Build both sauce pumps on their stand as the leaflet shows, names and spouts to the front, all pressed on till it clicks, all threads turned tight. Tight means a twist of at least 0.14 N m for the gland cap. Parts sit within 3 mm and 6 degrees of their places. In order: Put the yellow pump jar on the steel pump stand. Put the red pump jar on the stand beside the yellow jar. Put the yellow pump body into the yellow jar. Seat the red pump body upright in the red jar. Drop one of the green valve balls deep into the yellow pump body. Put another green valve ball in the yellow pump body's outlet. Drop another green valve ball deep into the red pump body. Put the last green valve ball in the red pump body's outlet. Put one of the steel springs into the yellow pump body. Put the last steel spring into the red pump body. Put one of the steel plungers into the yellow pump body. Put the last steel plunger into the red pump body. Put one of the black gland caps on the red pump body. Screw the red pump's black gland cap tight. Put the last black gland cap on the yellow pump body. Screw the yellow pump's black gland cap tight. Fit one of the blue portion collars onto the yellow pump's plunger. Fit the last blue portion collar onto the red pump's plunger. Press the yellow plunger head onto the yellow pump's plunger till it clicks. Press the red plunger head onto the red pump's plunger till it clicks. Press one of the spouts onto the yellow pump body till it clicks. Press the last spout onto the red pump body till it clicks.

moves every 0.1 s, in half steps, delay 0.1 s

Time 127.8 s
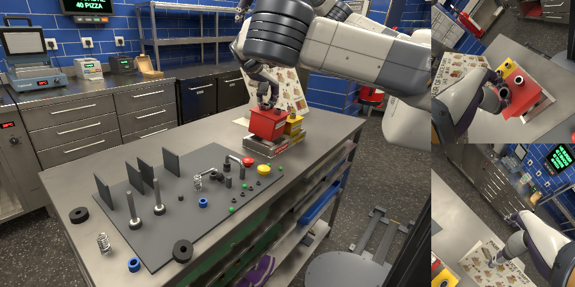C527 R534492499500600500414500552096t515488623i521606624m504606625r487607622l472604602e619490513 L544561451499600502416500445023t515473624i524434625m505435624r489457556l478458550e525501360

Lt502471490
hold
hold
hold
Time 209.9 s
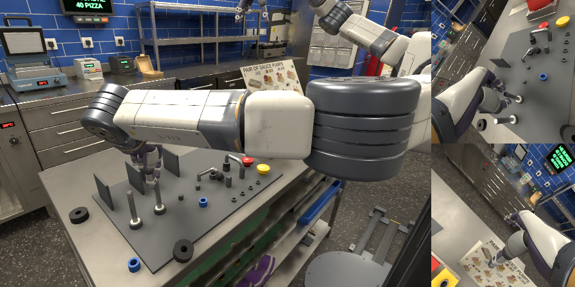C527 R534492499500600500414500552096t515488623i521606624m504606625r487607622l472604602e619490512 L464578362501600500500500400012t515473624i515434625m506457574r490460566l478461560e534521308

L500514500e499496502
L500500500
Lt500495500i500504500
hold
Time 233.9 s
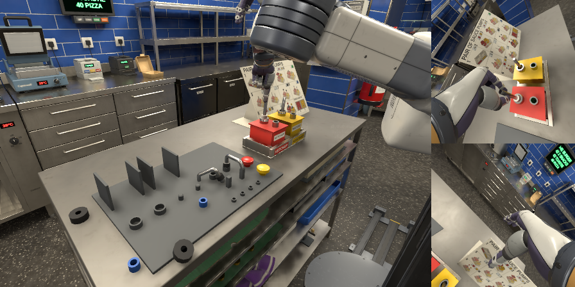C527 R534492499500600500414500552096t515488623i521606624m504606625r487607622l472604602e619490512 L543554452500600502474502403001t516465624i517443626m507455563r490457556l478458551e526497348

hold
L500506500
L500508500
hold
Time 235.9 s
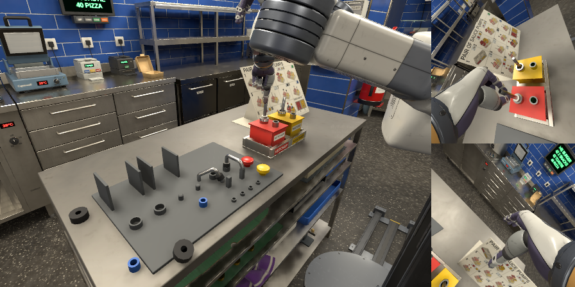C527 R534492499500600500414500552096t515488623i521606624m504606625r487607622l472604602e619490512 L543555452500600503473503404000t516464624i517443625m507455563r490457556l478458551e526498348

L499524498
L499526498
L499528498
L499528498
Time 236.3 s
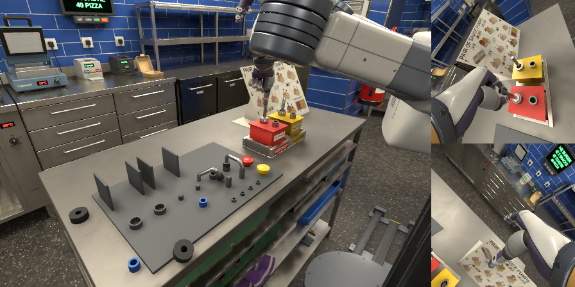C527 R534492499500600500414500552096t515488623i521606624m504606625r487607622l472604602e619490512 L543557452500600503473503404000t516464624i517443625m507455563r490457556l478458551e525499348

L498528501
L498526501
L498526499
L499526498
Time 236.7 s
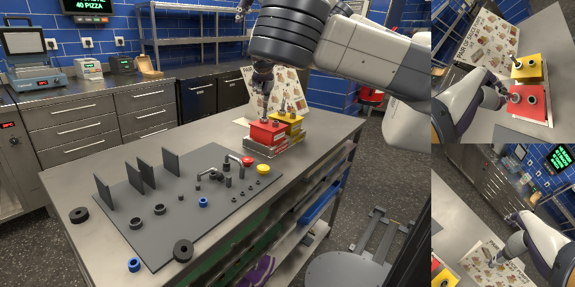C527 R534492499500600500414500552096t515488623i521606624m504606625r487607622l472604602e619490512 L543559452500600503473503404000t516463624i517443625m507455563r490457556l478458551e525500348

L499528498
L499528498
L499528498
L499526498
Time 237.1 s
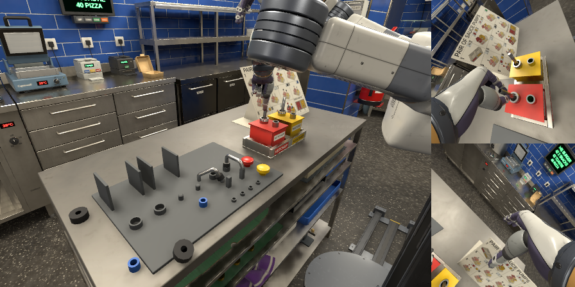C527 R534492499500600500414500552096t515488623i521606624m504606625r487607622l472604602e619490512 L543562452500600503473503404000t516463624i517443625m507455563r490457556l478458551e525501348

L498526499
L498528499
L499528498e499502504
L499528498
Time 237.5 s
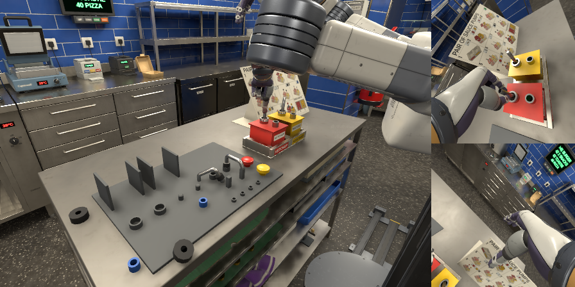C527 R534492499500600500414500552096t515488623i521606624m504606625r487607622l472604602e619490512 L543564452500600503473503404000t516463624i517443625m507455563r490457556l478458551e524502348

L498500501500500500500
L498498501t502477491i504524489
hold
hold
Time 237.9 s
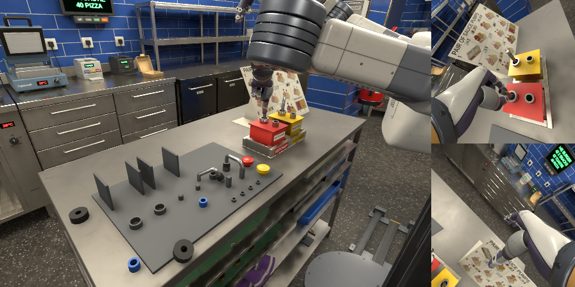C527 R534492499500600500414500552096t515488623i521606624m504606625r487607622l472604602e619490512 L543565452500600503473503404000t516464624i517444625m507455563r490457556l478458551e525502348

hold
hold
L499502498498500501500t502485495i503516494
L501502498t501496499i501504499
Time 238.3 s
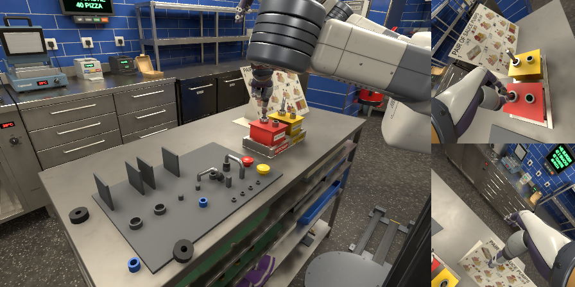C527 R534492499500600500414500552096t515488623i521606624m504606625r487607622l472604602e619490512 L543564452500600503473503404000t515464624i516444625m507455563r490457556l478458551e525501348

Lt500502500i500499500
Lt500504500i499497500
Lt500506500i499494500m500500501r500500501l500500501
Lt500507500i499492499m500500504r500502504l500502504
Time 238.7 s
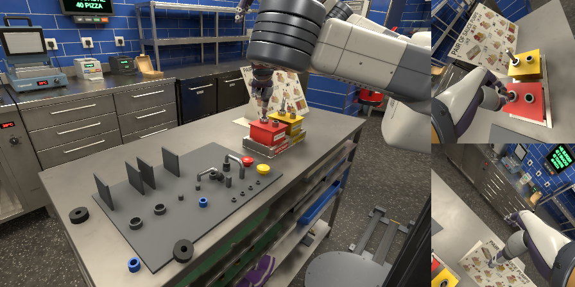C527 R534492499500600500414500552096t515488623i521606624m504606625r487607622l472604602e619490512 L543565452499600502473502404004t515467624i516440626m507455563r490457556l478458551e525501348

Lt500505500m500501504r500501503l501503504
Li500497500m499501507r500502506l500501504
Lm499500504r500501505l500500502
Lm500499504r500500504l500500502
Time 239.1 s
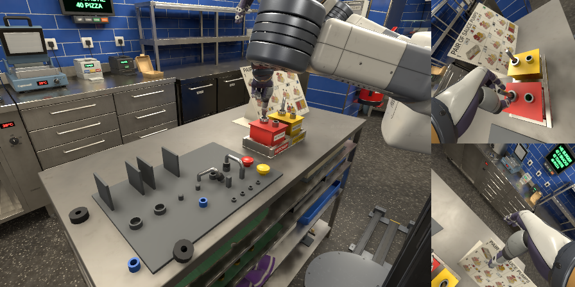C527 R534492499500600500414500552096t515488623i521606624m504606625r487607622l472604602e619490512 L543565452499600502473502404013t515473624i515433625m507456568r490459560l479460555e525501348

Lm500500502r500500502l500500502
Lm500500502r500500502
Lm500500502l500500502
Lm500500502r500500502
L500488500m500500502
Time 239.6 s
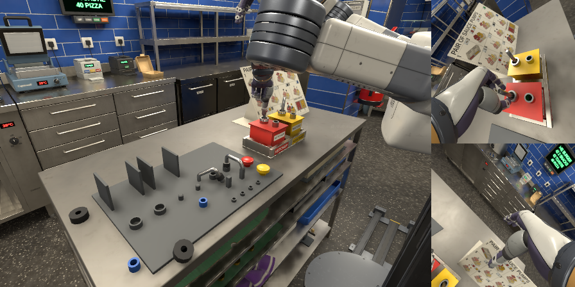C527 R534492499500600500414500552096t515488623i521606624m504606625r487607622l472604602e619490512 L543565452499600502473502404013t515473624i515433625m506456573r490459565l478460558e525501348

L500472500l501500501
L500462500
L500464500
L500476500l500501501
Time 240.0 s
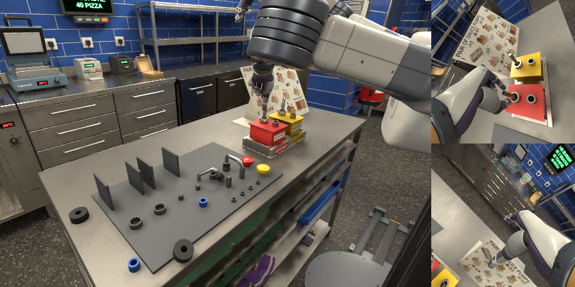C527 R534492499500600500414500552096t515488623i521606624m504606625r487607622l472604602e619490512 L543559452499600503473502404013t515473624i515434625m506456574r490459566l479460559e525500348

hold
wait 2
Li500499500
Lt500506502i500492502m499500507
Lt500519502i501480502m499493527
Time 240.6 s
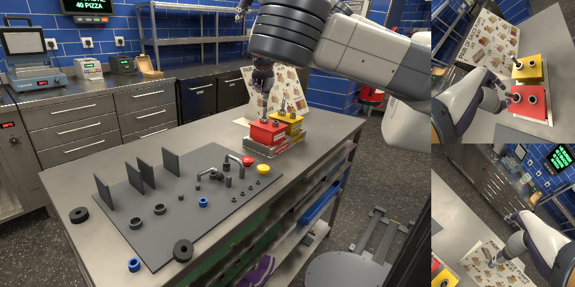C527 R534492499500600500414500552096t515488623i521606624m504606625r487607622l472604602e619490512 L543557452499600503473502404013t515473624i515433625m506456574r490459566l479461560e525499347

Lt500531500i504470500m498467545
Lt500532497i508471497m501444541
Lm502450522
Li504491498m501467505
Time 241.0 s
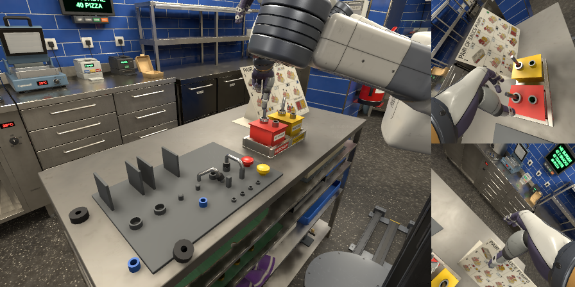C527 R534492499500600500414500552096t515488623i521606624m504606625r487607622l472604602e619490512 L543557452499600502473502404072t515502625i520403626m505427620r490459566l479461560e525499347

Lm500486500
hold
hold
hold
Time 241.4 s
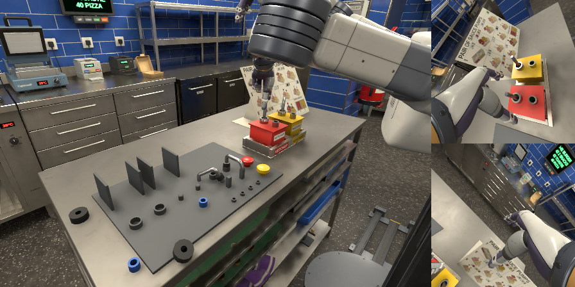C527 R534492499500600500414500552096t515488623i521606624m504606625r487607622l472604602e619490512 L543557452499600502473502404096t515512623i524395625m506394625r490459566l479461560e525499347

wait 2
L500476500
L499454496500502500500
L491444482
L483458461501502502500t500490502i500506501m500506500
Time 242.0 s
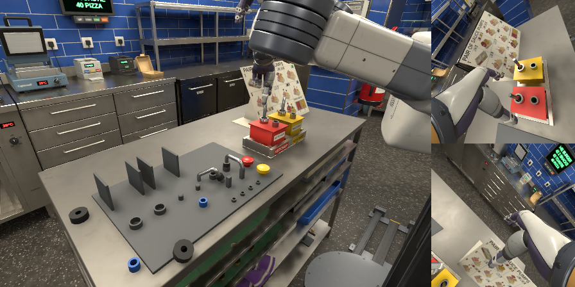C527 R534492499500600500414500552096t515488623i521606624m504606625r487607622l472604602e619490512 L543551451499600503473502404096t515512623i524395625m506394625r490459566l479461560e526498347

L470484434503504503500t500483502i500512501m500512500e508508430
L458514412503506505500t500485501m500512500
L451534395503506505500t500490500i500506499m500512500
L447540386503506505500t500491500i500507499m500512500
